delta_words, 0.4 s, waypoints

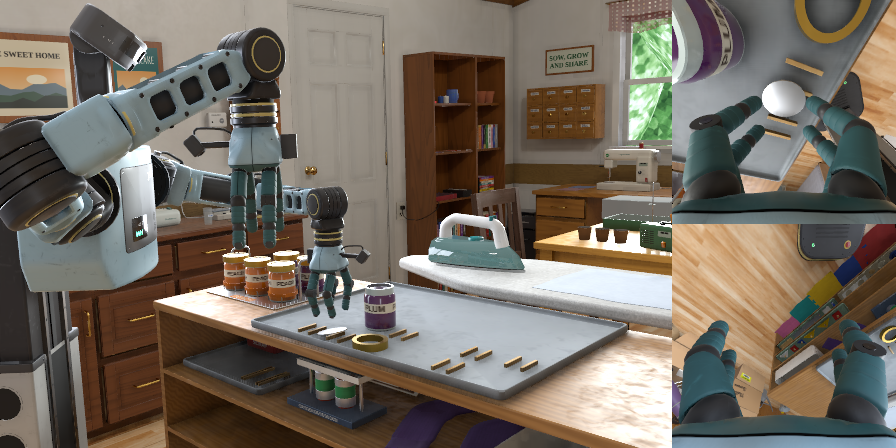R -104 130 885, 0 100 0, 0 0 100, 112, tips 19 -66 131, 19 66 131, -19 66 131, -19 -66 131. L -25 377 1407, 0 100 0, -45 0 -89, 45, tips 19 30 131, 19 -31 131, -19 -31 131, -19 31 131. Base. Camera 445, -1 14 99, 100 4 0

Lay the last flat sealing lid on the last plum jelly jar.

R right 0 tipaway 0t500500500i500500500m500500500r500500500 L left 1 down 4 away 1 tipnear 2 cw 3 tipright 3 close 1t500500500i500500500m500500500r500500500 B500500500
